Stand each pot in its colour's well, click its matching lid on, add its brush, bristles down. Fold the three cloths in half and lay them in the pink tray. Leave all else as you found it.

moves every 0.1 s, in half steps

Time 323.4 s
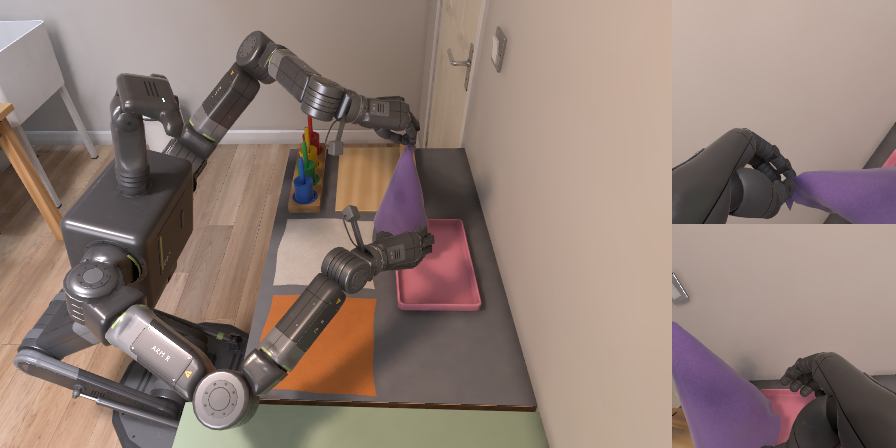C542 R526677439512549586599486494072t515503624i521590626m504590626r487590622l472592608e442686348 L529638472541581542409535522000t517452622i523441626m504451622r490457556l478459551e446611526

R498498500500498500500 L494498501500506500500
L490498501500512500500
R496496499500496502500 L490496503500518500500
R496496499502496502500t500501500 L487496504500520500500
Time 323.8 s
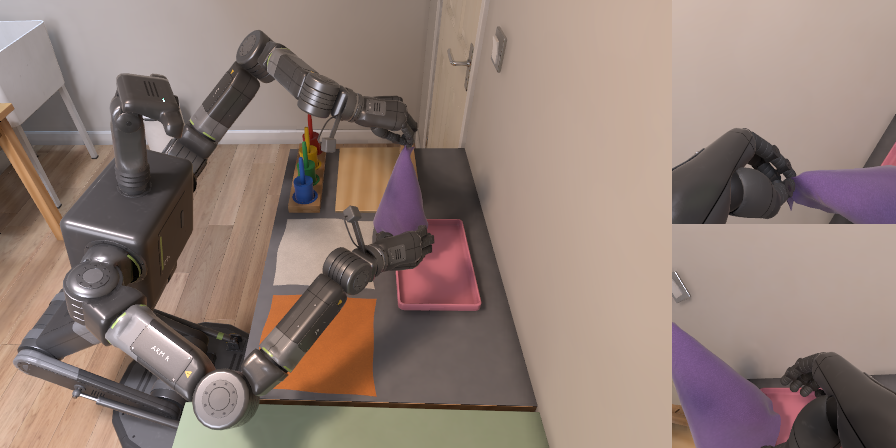C542 R526677439510549587599487497072t515503624i521590626m504590626r487590622l472592608e442686348 L527638472544581538411534530000t517452622i523441626m504451622r490457556l478459551e445612530

R496498499502496502500 L487496504500522500500
R496500499502496502500i500501500r500499500l500499500 L486498502500524500500
R494498497500494502500i500499500m500499500 L486498502500526500500
R494498497500494502500t500501500 L485498504500528500500e488516541
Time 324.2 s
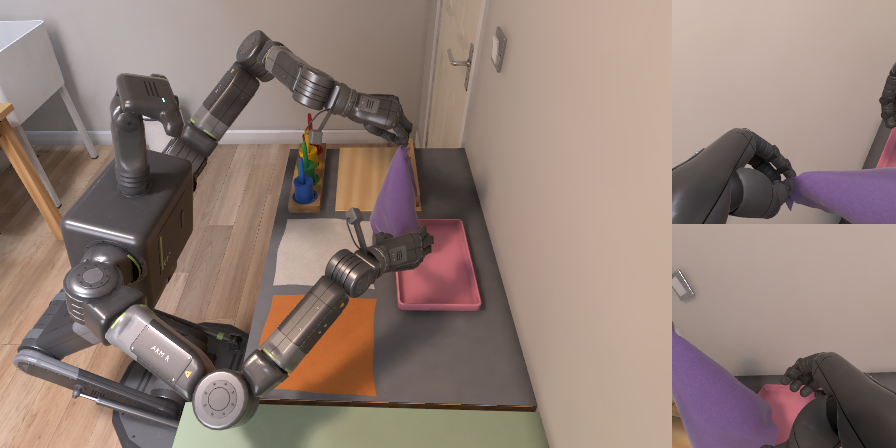C542 R525677439506549587599488500070t515504624i521590626m504590626r488590622l472591608e442686348 L525638472551581529418534546000t517452622i523441626m504451622r490457556l478459551e443615538

R496498497502494502500t500505500 L483498504500530500500
R494500499502494502500t500501500 L481498503500532500500
R494500499502494502500l501498501 L483498504500534500500
R496498497502494502500i500499500m500499500r500499500 L483498504500534502500
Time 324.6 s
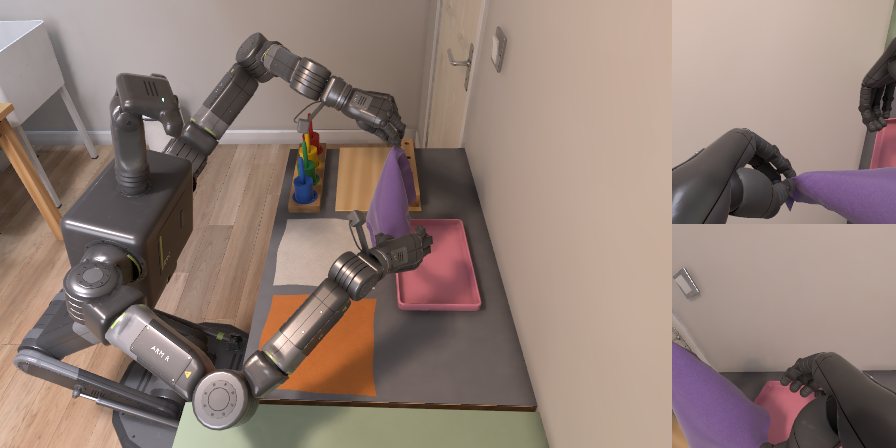C542 R524677439501548588599490504068t515506624i521589626m504589626r488590622l472591609e442686348 L522638473556581517431534564000t517452622i523441626m504451623r490457556l478459551e441620547

R496498497502492502500l500499500 L483498504500534502500
R494498497502492502500t500501500i500499500m500499500r500499500 L482498501500536500500
R492498497502494502500r500499500l500501500 L481498503500536500500i498519492
R494500497502494502500i500499500m500499500r500499500 L481498503500536500500e494530527
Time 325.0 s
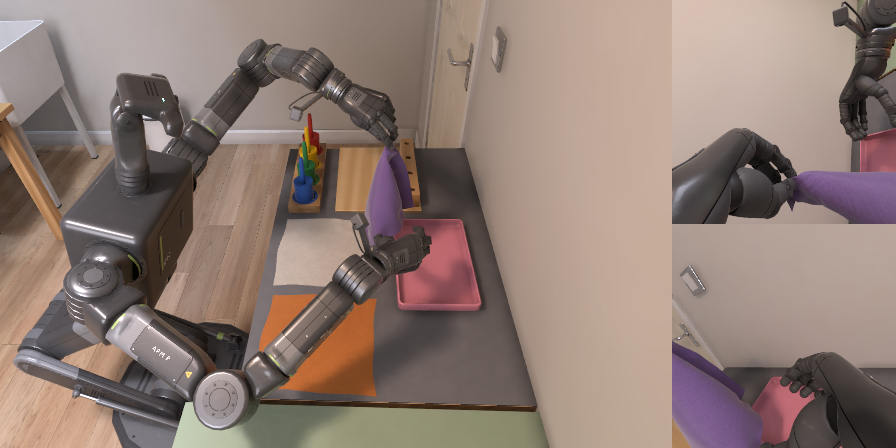C542 R524677438496547588599492509067t515506624i521588626m504588626r488589622l472590609e442687349 L519638473558581504448534578000t518452622i524441626m504451623r490457556l478459551e439627555

R494500497502492502500l500499500 L483498504500536500500e497528522
R494498497501492504500i500499500m500499500r500499500 L483498504500538502500m501509495e501530518
R494496497501494504500 L483498504500538502500
R494498497502494502500i500501500r500499500 L484496502500538500500
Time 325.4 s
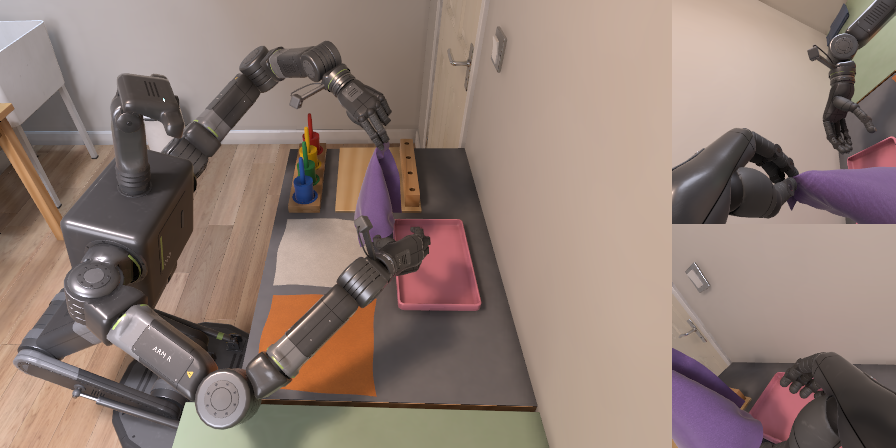C542 R523678438490545588599494514066t515506624i521587626m504587626r488588622l472589609e443687350 L515638473556582486474534590000t520452622i527442626m508451623r490457556l478459551e439633559

R494500497500492502500t500505500i500498500m500499500 L484498502500536500500t500477487m498510494
R494500497500492502500t500501500i500499500r500499500l500499501 L484498502500536500500
R496498497502494502500t500504500i500498500m500499500 L484498502500536500500
R495500495502494502500t500499500i500501500r500499500 L484498502500534500500
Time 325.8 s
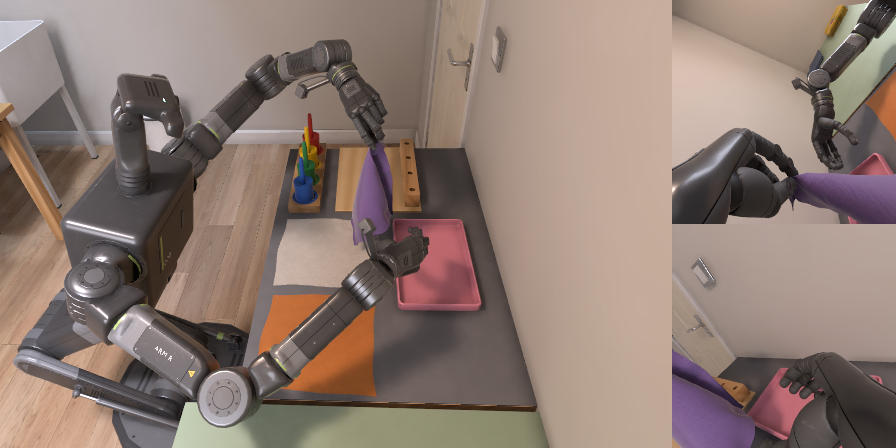C542 R522678437484545588598496519062t515510624i521586626m504586626r488587622l472589609e443688351 L512638473551581472498534594000t519451621i526441626m503455621r490457556l478459551e442639560

R495498495502494502500i500499500m500499500l500500499 L486498502500534500500m502505497
R494500497502494502500t500499500r500499500l500502499 L486496502500534500500e518512488
R494500497502494502500 L486498500500532500500e516508488
R494498497502494502500i500501500l500501499 L486498500500528500500
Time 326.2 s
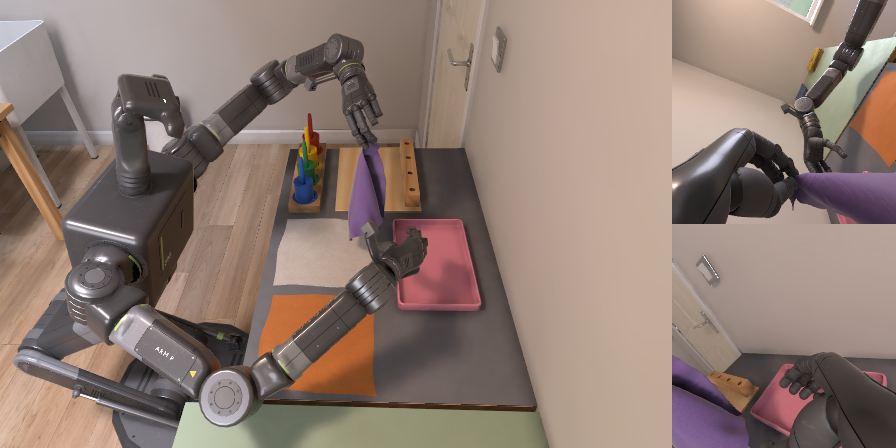C542 R521679437480544588597497523062t515509624i521585626m504586626r488586622l473587610e444689352 L510638474544581461518534592000t520451621i527442626m506454622r490457556l478459551e445642559

R496496497502494502500i500499500m500499500l499502499 L488498500500526500500m499508495
R496500497500494502500 L490498501500526500500
R496500497500496502500i500499500l499503499 L490498499500524500500
R496498497502496502500t500501500r500499500 L490498499500520500500m501506496
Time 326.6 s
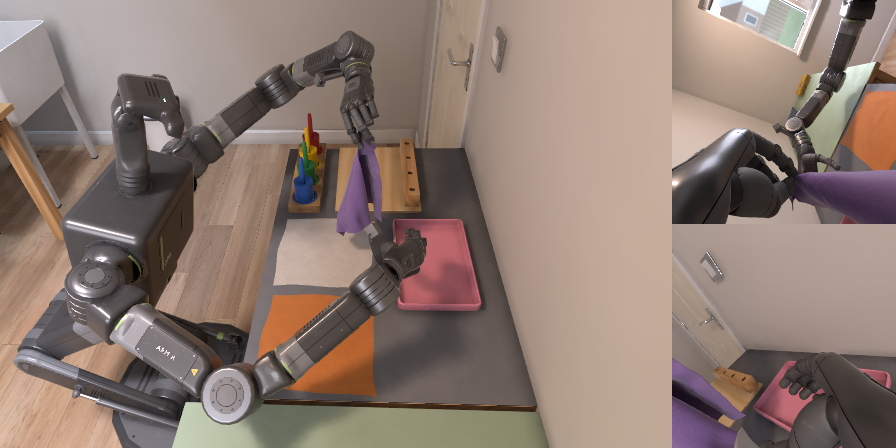C542 R521679437476543587596499527061t515509624i521585626m504585626r488586622l473585610e444689353 L507638474535581453537535586000t519451621i526441626m504456621r490457556l478459551e448644556

Rl500502499 L490498501502518500500
R494498497500498500500 L492498499502516500500
R494498497500498500500 L494498499500510500500
hold
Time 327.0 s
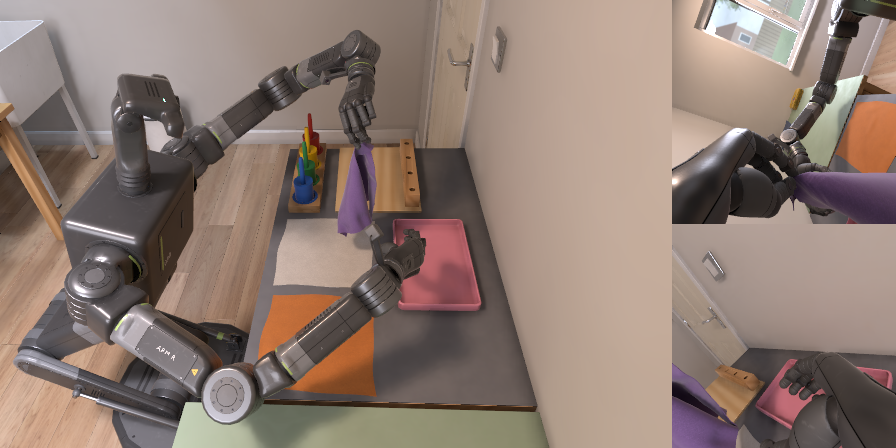C542 R520679436474542587596500529060t515509624i521585626m504585626r488585622l474583611e444689353 L506638474530581450545534583000t519451621i526441626m505455621r490457556l478459551e450644554

R498496500
L498496498
hold
hold
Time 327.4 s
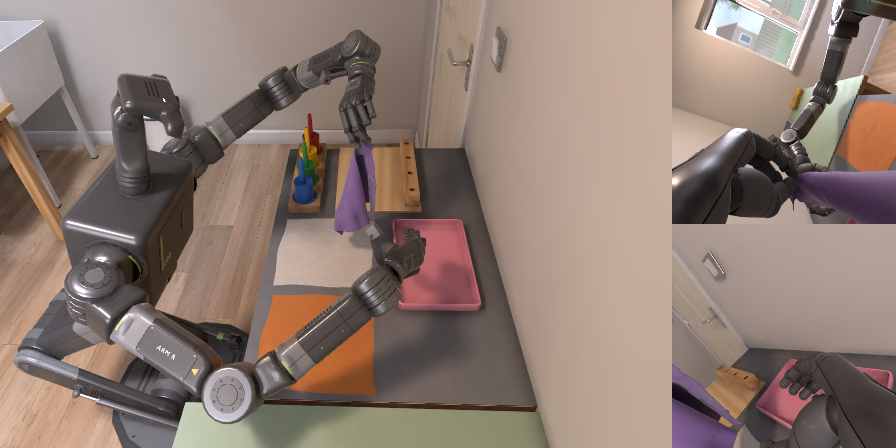C542 R520678436474542587596500529060t515509624i521585626m504585626r488585622l474583611e445689353 L506638474530581450545534583000t519451621i526442626m505455621r490457556l478459551e451644554

hold
R498498498 L497498495
hold
hold
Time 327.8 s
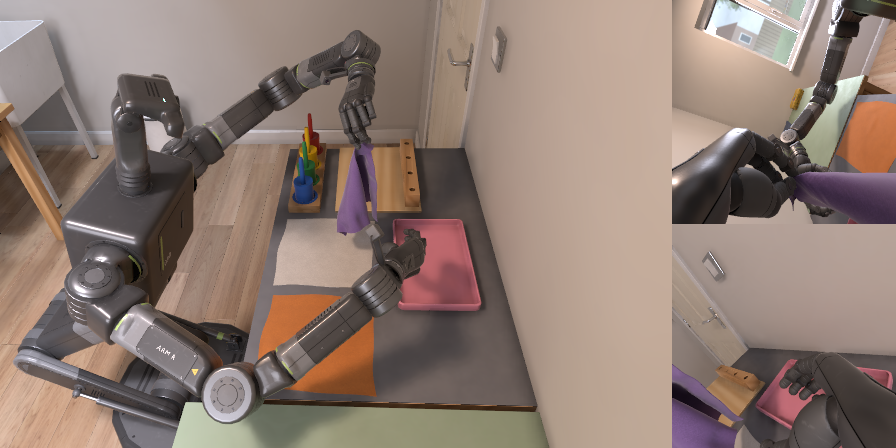C542 R520678436474542587596500529060t515509624i521585626m504585626r488585622l474583611e445689353 L506638473530581450544534583000t519451621i526442626m505455621r490457556l478459551e451644553

hold
hold
L498496500
hold
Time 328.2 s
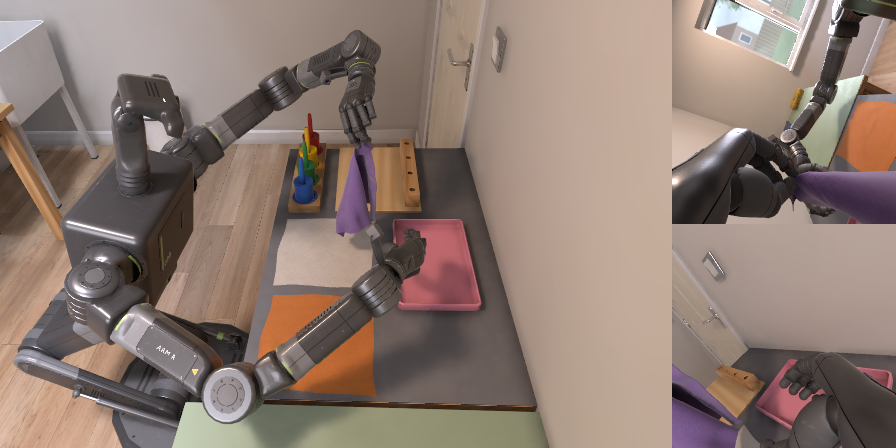C542 R520679436474542587596500529060t515509624i521585626m504585626r488585622l474583611e445689353 L506638473530581450544534583000t519451621i526442626m505455621r490457556l478459551e451644553

hold
hold
hold
hold
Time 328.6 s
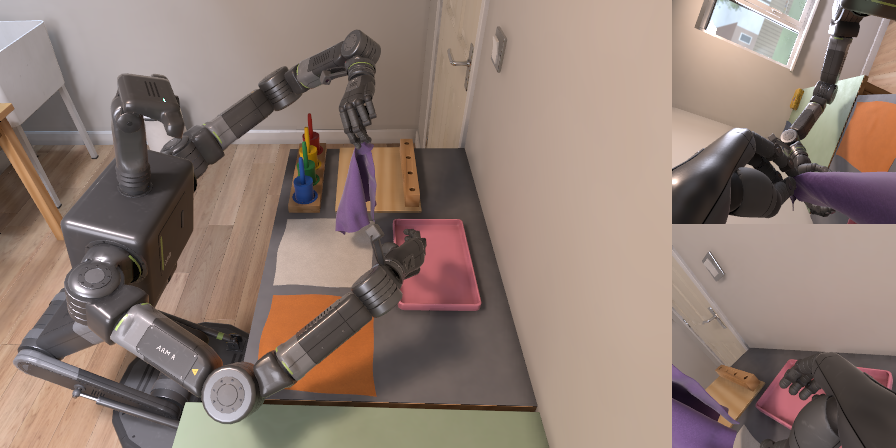C542 R520679436474542587596500529060t515509624i521585626m504585626r488585622l474583611e445689353 L506638473530581450544534583000t519451621i526442626m505455621r490457556l478459551e451644553

hold
hold
hold
hold
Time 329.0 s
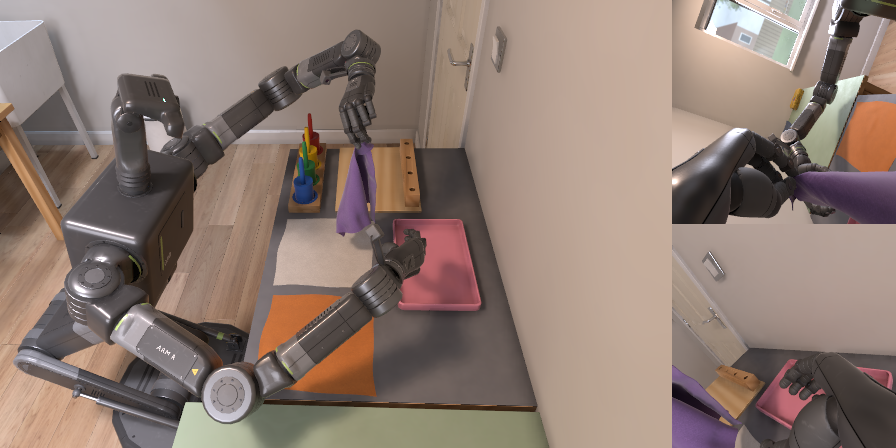C542 R520679436474542587596500529060t515509624i521585626m504585626r488585622l474583611e445689353 L506638473530581450544534583000t519451621i526442626m505455621r490457556l478459551e451644553

hold
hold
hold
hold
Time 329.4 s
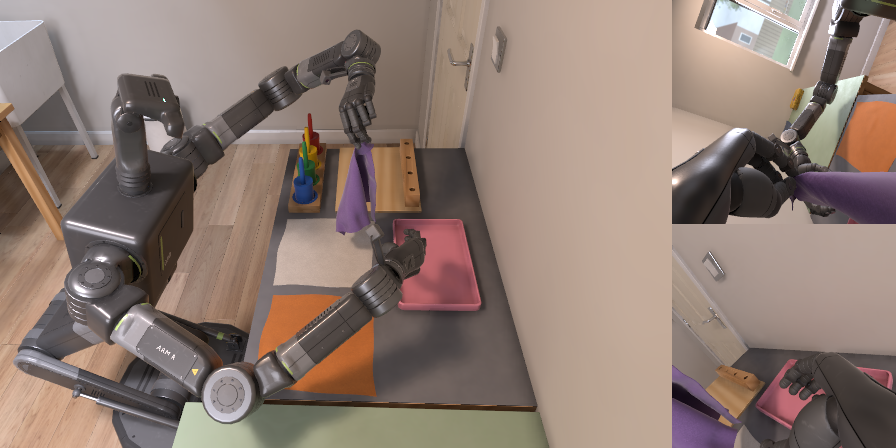C542 R520679436474542587596500529060t515509624i521585626m504585626r488585622l474583611e445689353 L506638473530581450544534583000t519451621i526442626m505455621r490457556l478459551e451644553

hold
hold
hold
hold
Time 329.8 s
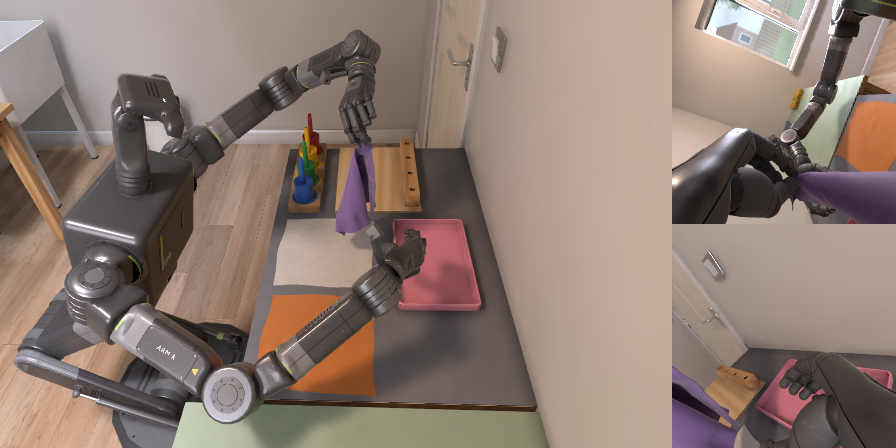C542 R520679436474542587596500529060t515509624i521585626m504585626r488585622l474583611e445689353 L506638473530581450544534583000t519451621i526442626m505455621r490457556l478459551e451644553

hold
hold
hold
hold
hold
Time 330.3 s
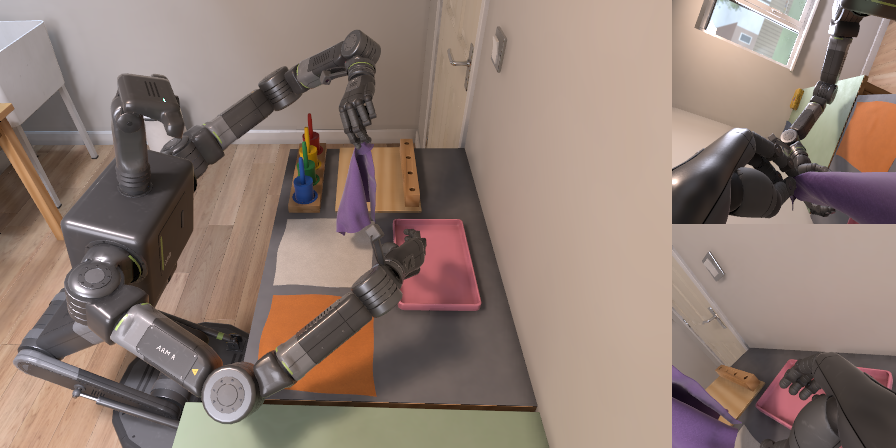C542 R520679436474542587596500529060t515509624i521585626m504585626r488585622l474583611e445689353 L506638473530581450544534583000t519451621i526442626m505455621r490457556l478459551e451644553

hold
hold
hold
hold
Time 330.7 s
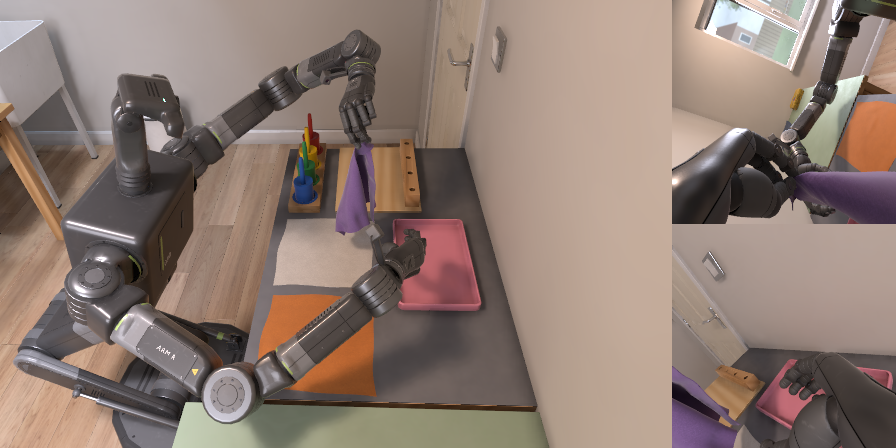C542 R520679436474542587596500529060t515509624i521585626m504585626r488585622l474583611e445689353 L506638473530581450544534583000t519451621i526441626m505455621r490457556l478459551e451644553

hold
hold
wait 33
R494496503502502500500t500501500r500499500
R491492507504504501500t500506500i500497500m500498500r500497500l499500498
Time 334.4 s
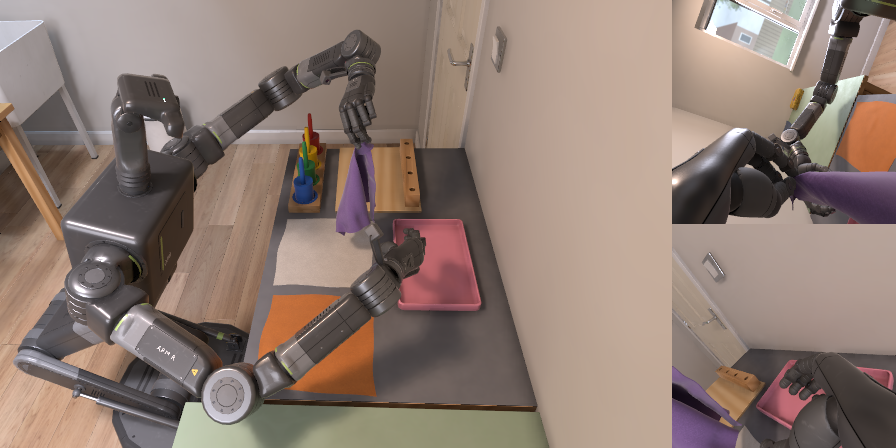C542 R520678437475541587596500528060t515510624i521585626m504585626r488584622l474583611e444689353 L506638473530581450544534583000t519451621i526441626m505455621r490457556l478459551e451644553

R488490512508508501500t500502500i500498500r500498500l499505498e493502491
R488488514510510501500t500505500i500498500r500496500l499499499
R488486516510512501500t501514498i500493499m500495499l499498499
R487486518510512501500t500503500i500495500m500495500r500496500l500495500
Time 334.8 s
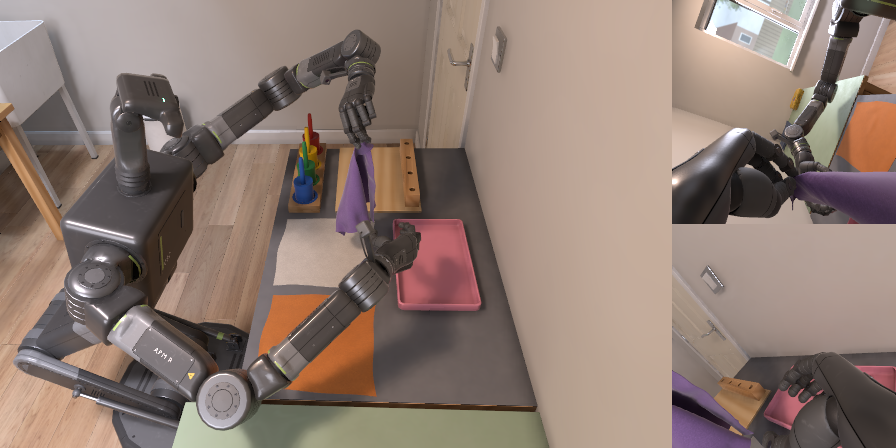C542 R518676440480536591598499522049t515517624i521581625m504582625r488581622l472583609e443690351 L506638473530581450544534583000t519451621i526441626m505455621r490457556l478459551e451644553

R485486518508510501500t499500500i500499500m500499500l500497500
R486488516508510501500t500503500i500497500m500498500r500496500l500496500
R485486518510510501500t500500501i500498500m500497500r500498500l500498500
R485488518510510501500t500502500m500498500r500496500l500496500
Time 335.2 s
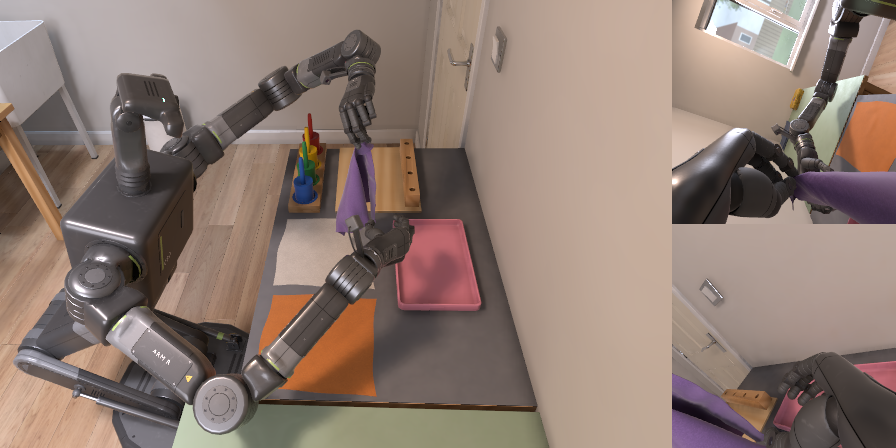C542 R516673445488529595599499513042t515520624i521576625m504577625r488577622l472579609e441690349 L506638473530581450544534583000t519451621i526441626m505455621r490457556l478459551e451644553

R487488518510512501500t501512498i500493499m500495499
R488486516510512501500t500502500i500496500m500495500r500496500l500496500
R486486516508510501500i500499500m500499500
R486488514508508501500t500502500i500498500m500499500
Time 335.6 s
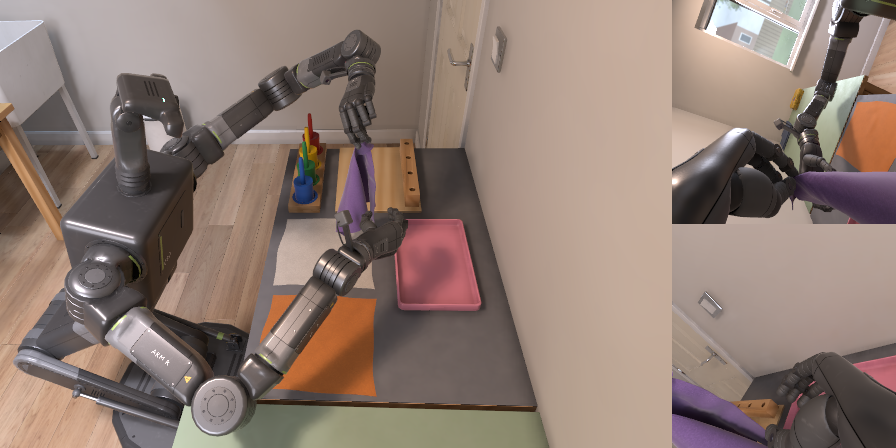C542 R514671449495523597600499505035t515523624i521572625m504574625r488572622l472574609e441690348 L506638473530581450544534583000t519451621i526441626m505455621r490457556l478459551e451644553

R491492509506504501500t500498500i500499500m500498500e500498498
R495496505504502501500
hold
R496496499
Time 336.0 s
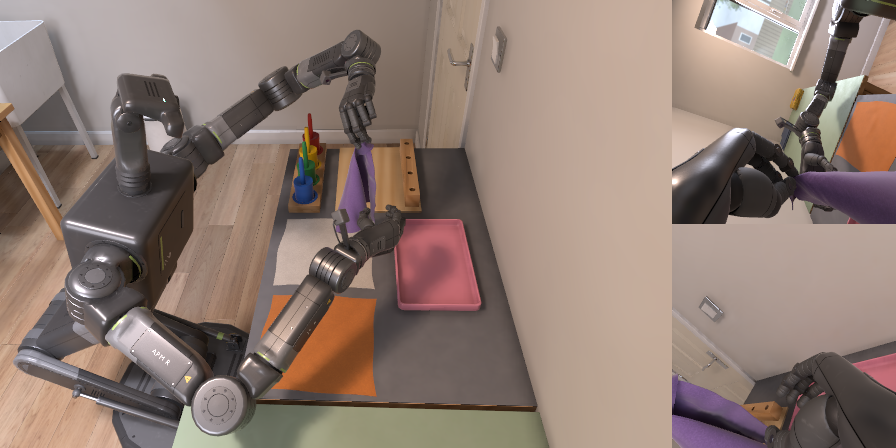C542 R513670450497520598600500503034t515523624i521571625m504572625r488572622l472574609e441690348 L506638473530581450544534583000t519451621i526441626m505455621r490457556l478459551e451644553

hold
hold
hold
hold
hold
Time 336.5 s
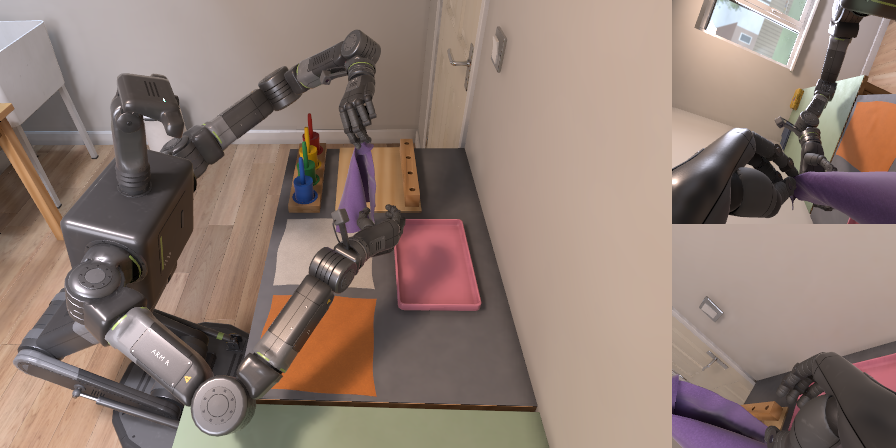C542 R513670450497520598600500503034t515522624i521571625m504571625r488572622l472574609e441690348 L506638473530581450544534583000t519451621i526441626m505455621r490457556l478459551e451644553

hold
hold
R498490512502504500500t500501500i500499500m500498500r500497500l500498500
R499484524504508501500t500503500m500499500r500495500l500495500
R498480532504510499500t501513497i500494499m500497499
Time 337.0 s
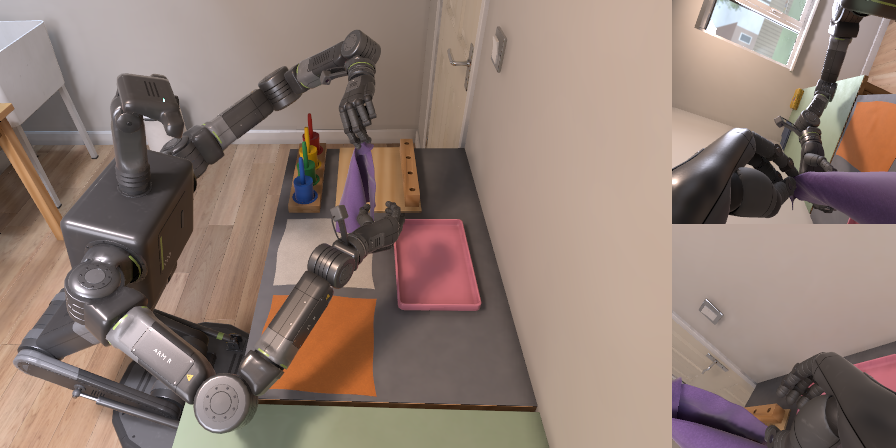C542 R513668452499519598600500501032t515523624i521570625m504570625r488570622l472572609e442690349 L506638473530581450544534583000t519451621i526441626m505455621r490457556l478459551e451644553

R498482532504508499500t500503500i500496500m500497500
R498486530t500507499i500496500m500497500
R498490528502502500500t499496502i500501501m500499501
R498492528t500504500i500498500m500499500
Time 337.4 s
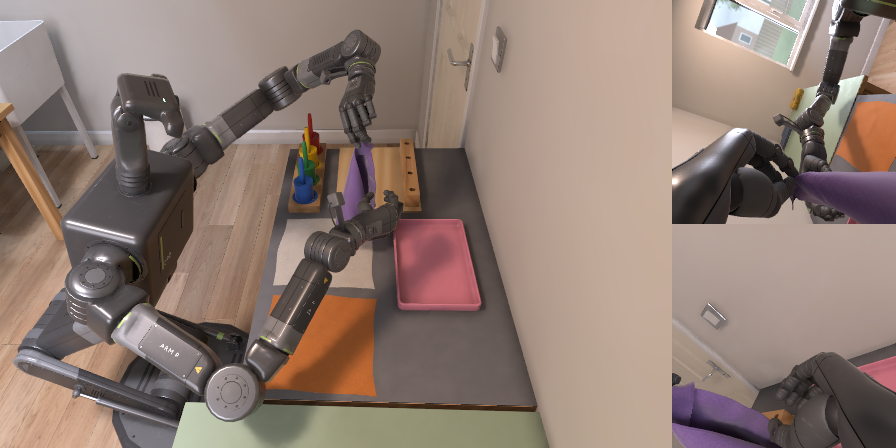C542 R514666459503517598600500497021t515530623i521566625m504567625r488567622l472569609e445692355 L506638474530581450544534583000t519451621i526441626m505455621r490457556l478459551e451644553

R498494530t500496501i500501500
R498498526
R499502520
R499504518
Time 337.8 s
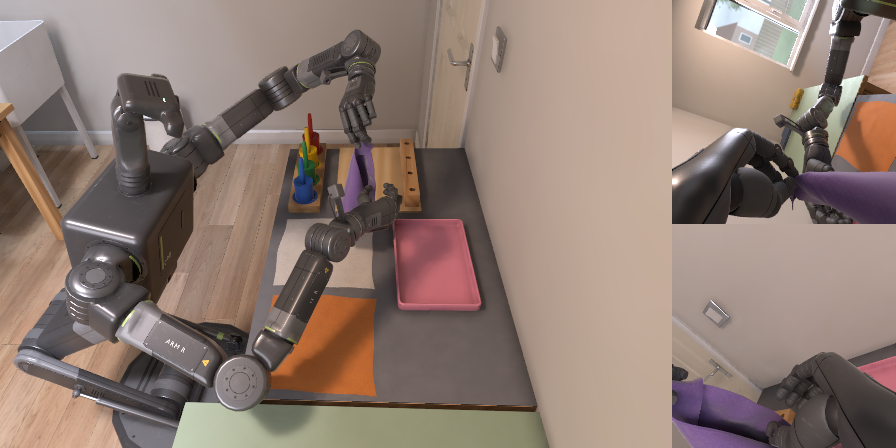C542 R514666465503517598600500497025t515527624i521567625m504567625r488567622l472569609e447693360 L506638474530581450544534583000t519451621i526441626m505455621r490457556l478459551e451644553

R500506516
R496518512
R498530502e494514499
R496536497e491516495
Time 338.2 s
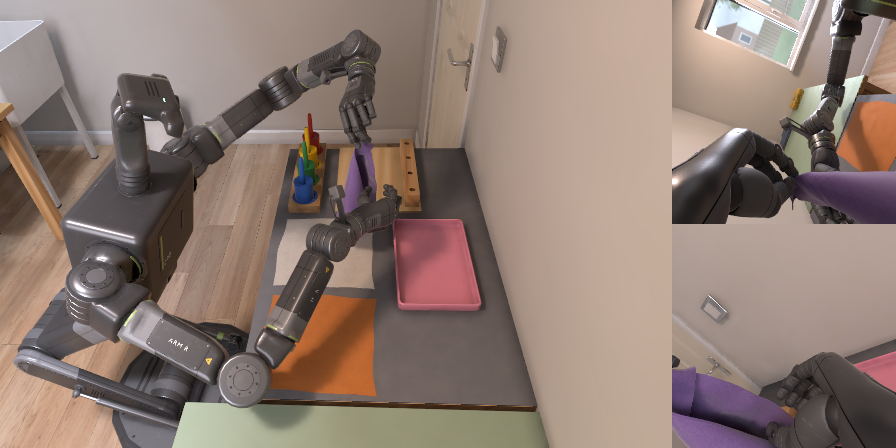C542 R514670468503517598600500497025t515527624i521567625m504567625r488567622l472569609e447695362 L506638474530581450544534583000t519451621i526441626m505455621r490457556l478459551e451644553

R497536495
R496534497
R498534498
R499534496
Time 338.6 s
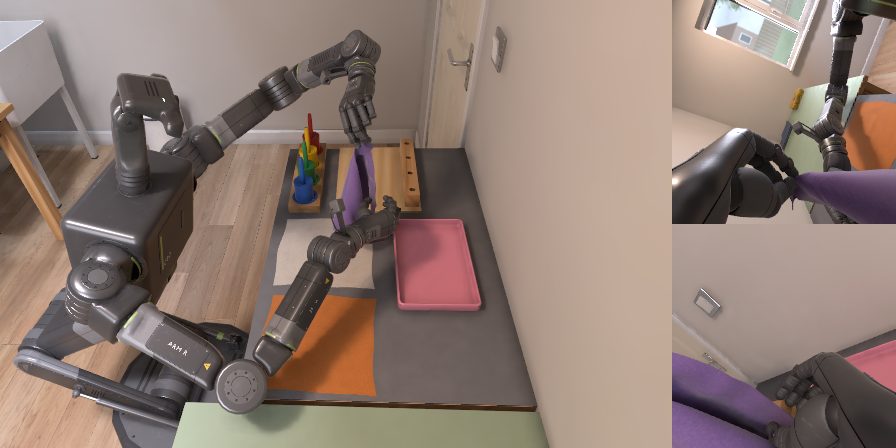C542 R514678467504517598600500496025t515527624i521567625m504567625r488567622l472569609e444699361 L506638473530581450544534583000t519451621i526441626m505455621r490457556l478459551e451644553

R497532495
R496522497
R496512497
R498504500
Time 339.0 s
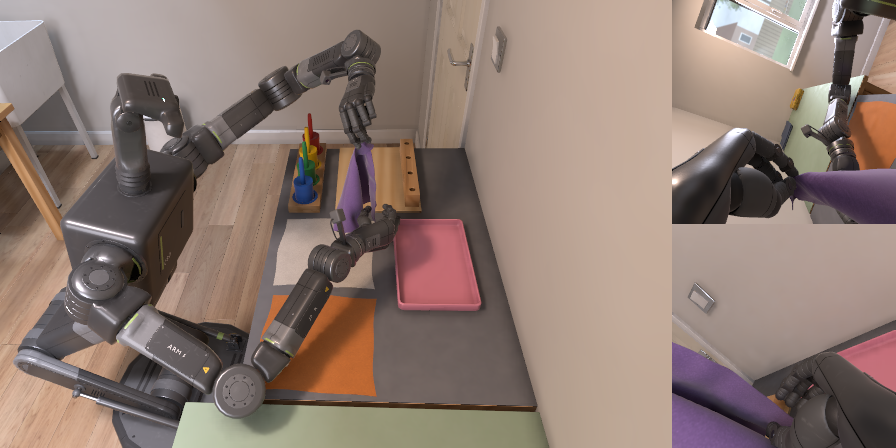C542 R514683467504517598600500496025t515527624i521567625m504567625r488567622l472569609e443703361 L506638473530581450544534583000t519451621i526441626m505455621r490457556l478459551e451644553

R498502500
hold
R496500497
hold
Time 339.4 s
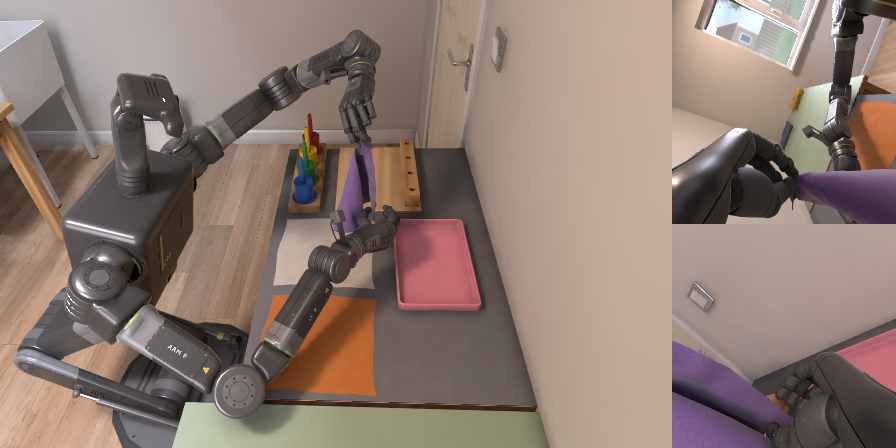C542 R514684467504517598600500497025t515527624i521567625m504567625r488567622l472569609e442703361 L506638474530581450544534583000t519451621i526441626m505455621r490457556l478459551e451644553

hold
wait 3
Rt500503500i500498500m500498500r500497500l500497500
R494496499t500504499i500499500m500499500r500495500l500495500
R492496499t501514496i500494498m500497499l500495500
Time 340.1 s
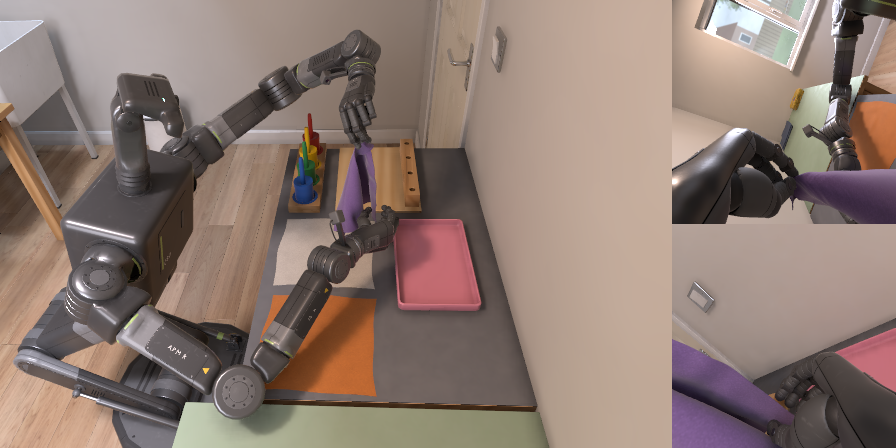C542 R513684467504517598600500496021t515530624i521566625m504566625r488564622l472566609e442703361 L506638473530581450544534583000t519451621i526441626m505455621r490457556l478459551e451644553

R492498499t500504500i500497500m500496500r500496500l500496500
R494498499r500495500l500495500
Rt499498502i500499501m500497501r500495500l500495500
Rt500502501i500497501m500496501r500495500l501495500
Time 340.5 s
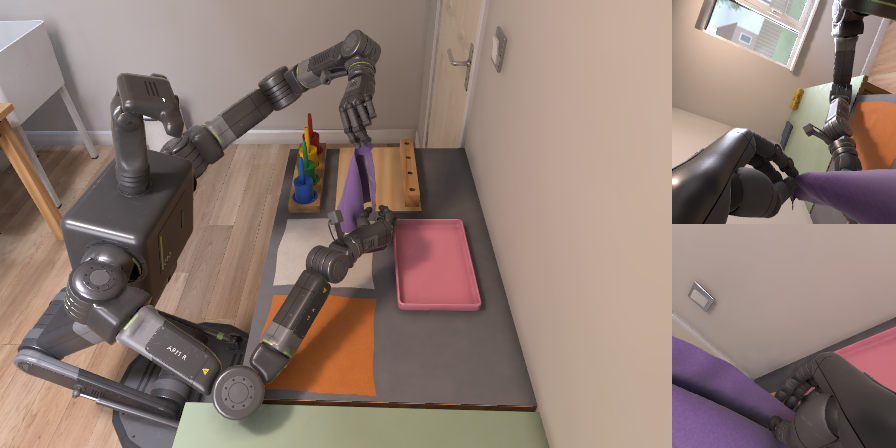C542 R513684467504517598600500496013t515534624i521562625m504561625r488558622l472560609e442704361 L506638473530581450544534583000t519451621i526441626m505455621r490457556l478459551e451644553

Rt500504500i500496500m500495500r500495500l501495500
Rt500505500i500495500m500494500r500495500l500495500
Rt500505500i500494500m500494500r500494500l500495500
Rt500504500i500495500m500495500r500494500l500495500
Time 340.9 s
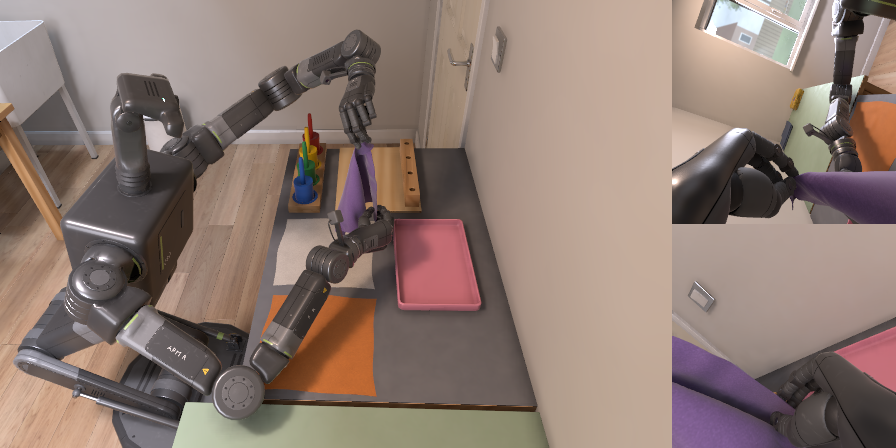C542 R513684467504517598600500496002t515539624i521557626m504555626r488552622l472554609e442704361 L506638473530581450544534583000t519451621i526441626m505455621r490457556l478459551e451644553

Rt500505500i500494500m500494500r500494500l500495500
Rt500506500i500494500m500494500
Rt500507499i500493498m500494499
Rt500509497m500496498
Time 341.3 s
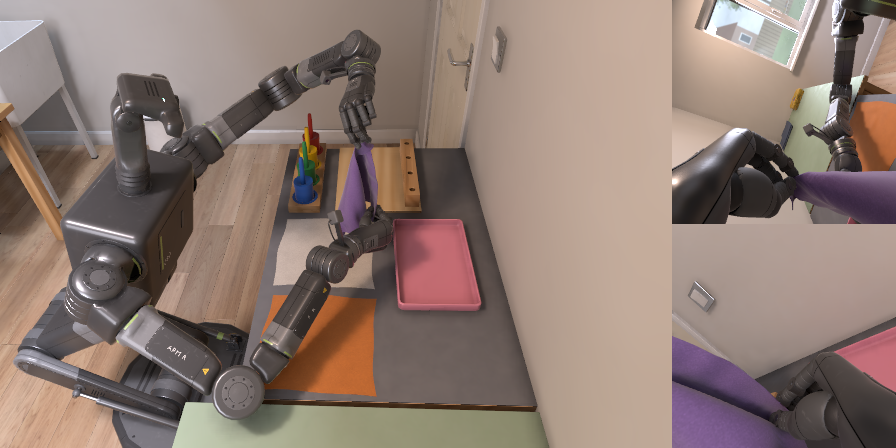C542 R513684467504517598600500496000t515538626i521553626m504551627r488547622l472549609e442704361 L506638473530581450544534583000t519451621i526441626m505455621r490457556l478459551e451644553

Rt502523491i499487495m501492495
Rt503535484i498483492m501488493
Rt504539481i498481491m502487493
hold
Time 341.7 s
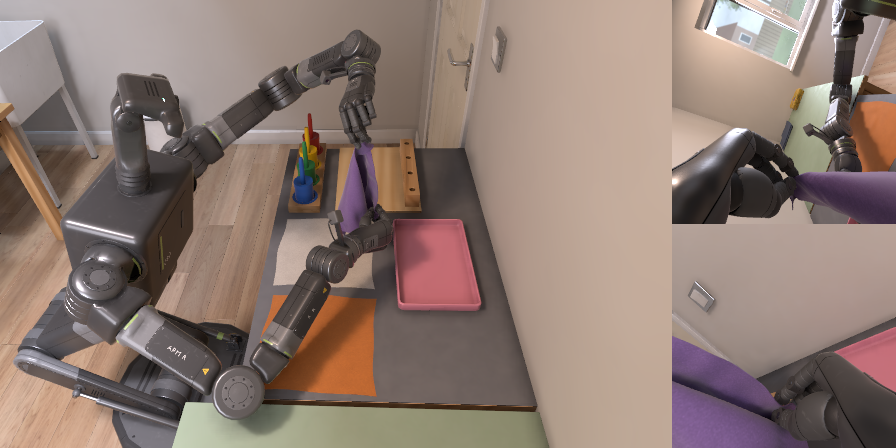C542 R513684467504517598600500496000t515542625i523552626m502548625r488546622l472549609e442704361 L506638473530581450544534583000t519451621i526441626m505455621r490457556l478459551e451644553

Rt504534483m503491495
hold
hold
Rt504533483
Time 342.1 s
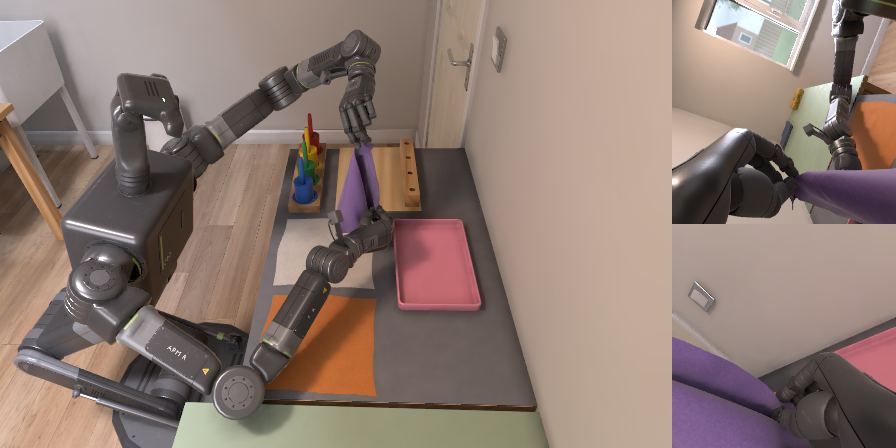C542 R513684467504517598600500496000t515543625i522553626m504549626r488546622l472549609e442704361 L506638473530581450544534583000t519451621i526441626m505455621r490457556l478459551e451644553

hold
hold
hold
hold
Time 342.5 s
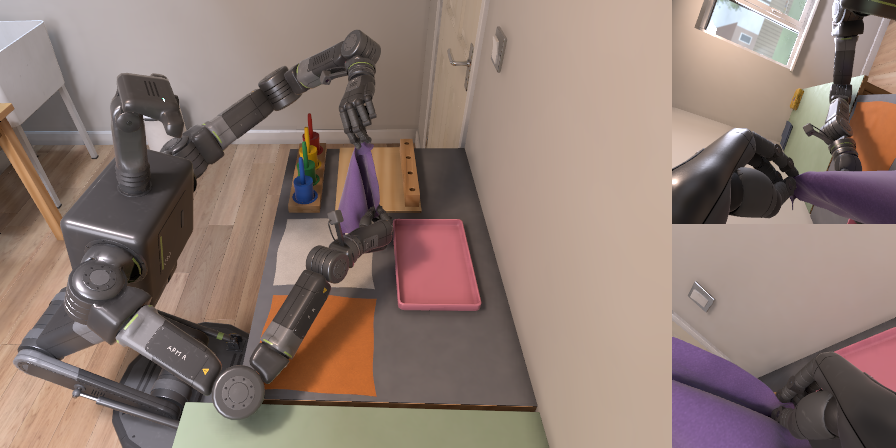C542 R513684467504517598600500496000t515543625i522553626m504549626r488546622l472549609e442704361 L506638473530581450544534583000t519451621i526441626m505455621r490457556l478459551e451644553

hold
hold
hold
hold
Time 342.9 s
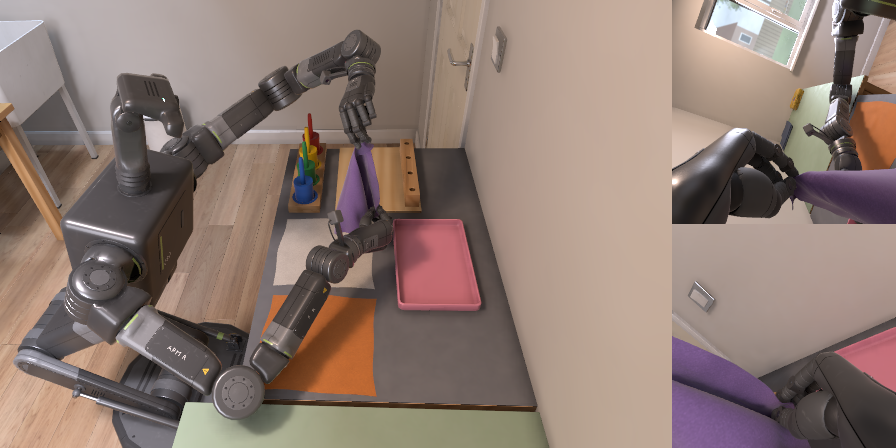C542 R513684467504517598600500496000t515543625i522553626m504549626r488546622l472549609e442704361 L506638473530581450544534583000t519451621i526441626m505455621r490457556l478459551e451644553

hold
hold
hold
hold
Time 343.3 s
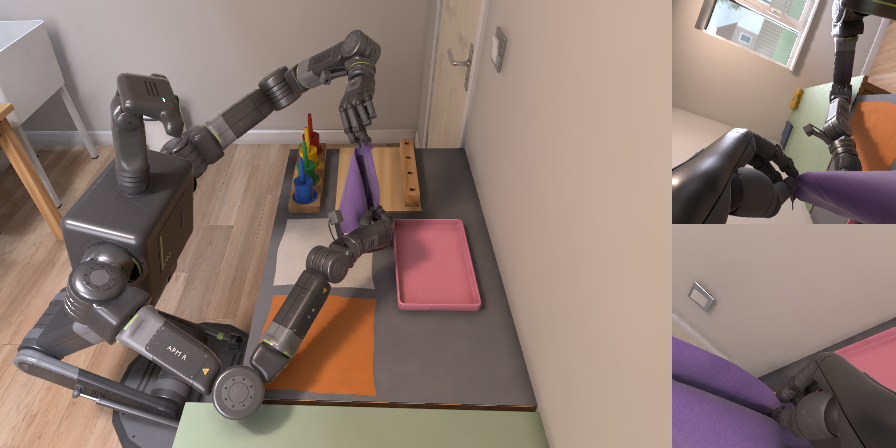C542 R513684467504517598600500496000t515543625i522553626m504549626r488546622l472549609e442704361 L506638473530581450544534583000t519451621i526441626m505455621r490457556l478459551e451644553

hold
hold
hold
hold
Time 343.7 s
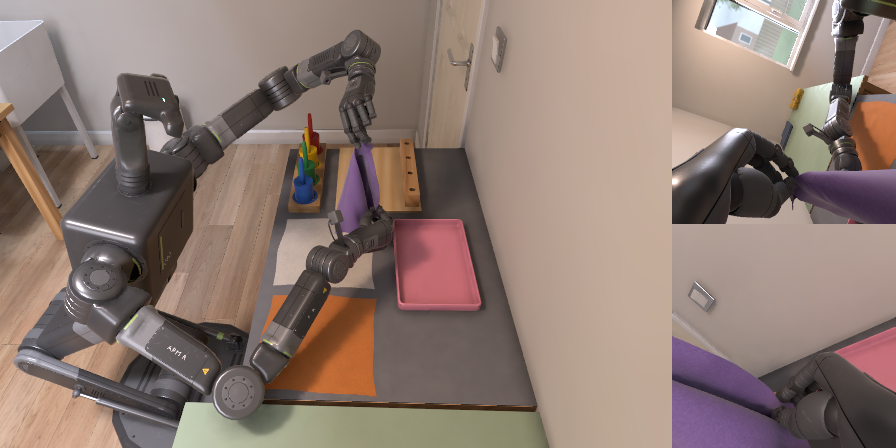C542 R513684467504517598600500496000t515543625i522553626m504549626r488546622l472549609e442704361 L506638473530581450544534583000t519451621i526441626m505455621r490457556l478459551e451644553

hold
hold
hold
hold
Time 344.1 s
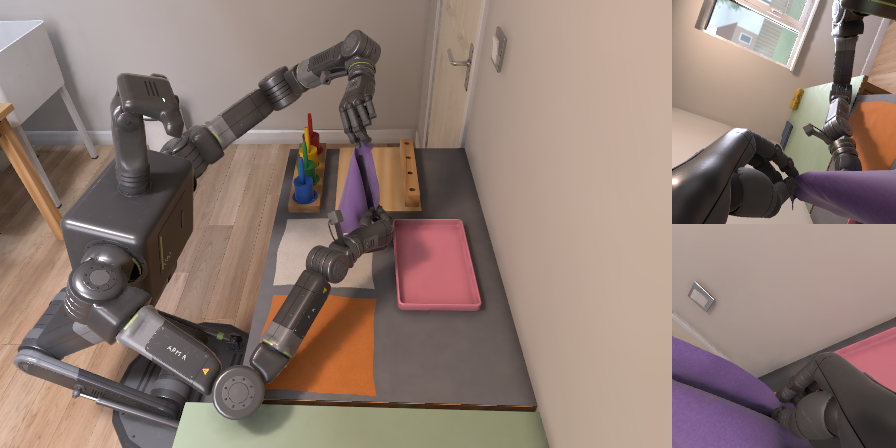C542 R513684467504517598600500496000t515543625i522553626m504549626r488546622l472549609e442704361 L506638473530581450544534583000t519451621i526441626m505455621r490457556l478459551e451644553

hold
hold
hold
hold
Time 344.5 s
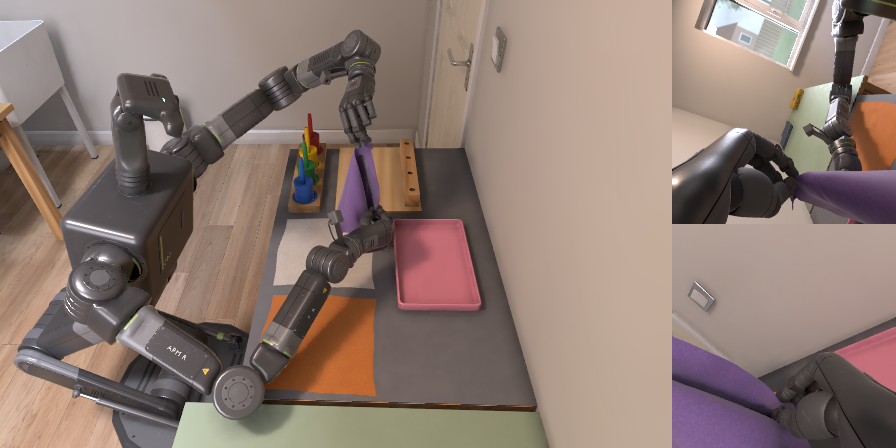C542 R513684467504517598600500496000t515543625i522553626m504549626r488546622l472549609e442704361 L506638473530581450544534583000t519451621i526441626m505455621r490457556l478459551e451644553

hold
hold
R497494492494500499500 L498496502499492504500
R496490485486502498500 L501494504499486506500
R495486481482502498500 L501492506501482506500
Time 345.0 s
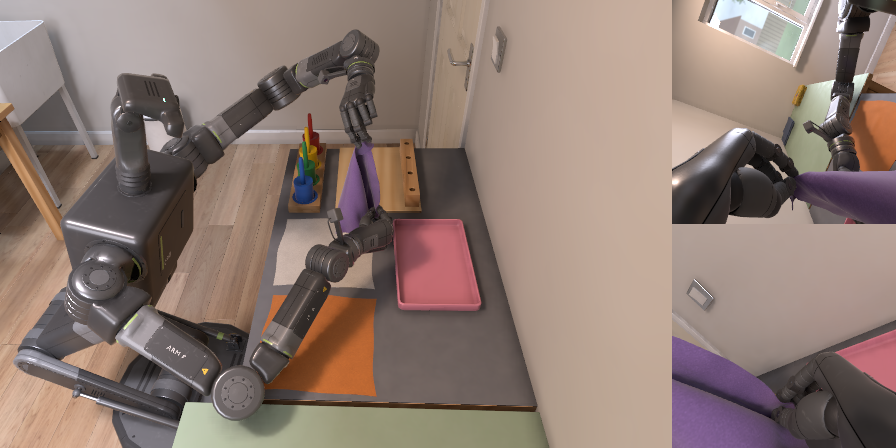C542 R513684466504522598600499496000t515543625i522553626m504549626r488546622l472549609e442702360 L507638474531582451539536585000t519451621i526441626m505455621r490457556l478459551e450644554

R497484481482500498500 L501492506501480506500
R497484479482500498500e509456479 L503494508499480508500
R497482477480502497500 L503494508499478508500
R497482477480502497500 L503494508499478508500
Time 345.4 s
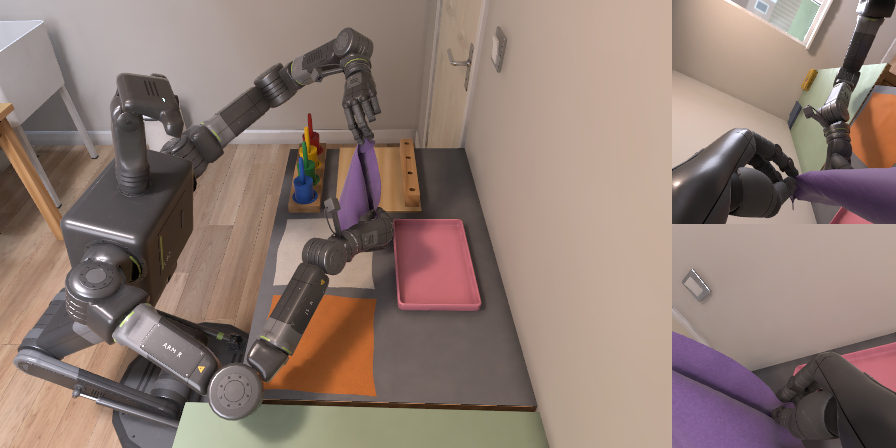C542 R513681461506535594600497495000t515543625i522553626m504549626r488546622l472549609e444693356 L508637476533584456524538590000t519451621i526441626m505455621r490457556l478459551e447643557

R497480477478502497500 L503494508499476508500
R497478477478502497500 L503496508499476508500
R497476477476500497500 L505494509499474508500
R497476477476500499500 L505496509499474510500
